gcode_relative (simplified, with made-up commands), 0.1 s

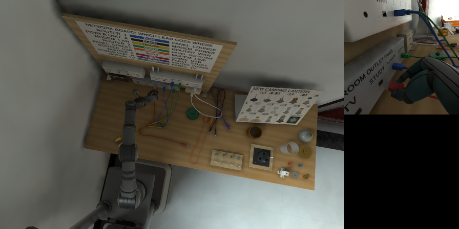R 701 5 77, 77 0 -64, 0 -100 0, 5, tips 11 25 104, 14 49 105, 5 37 53. Base. Camera 322 -166 1356, 19 2 -98, 18 -98 1

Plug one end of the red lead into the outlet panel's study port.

G91 G1 X0.0 Y0.0 Z0.0 A0.0 B0.0 C0.0 S0.0
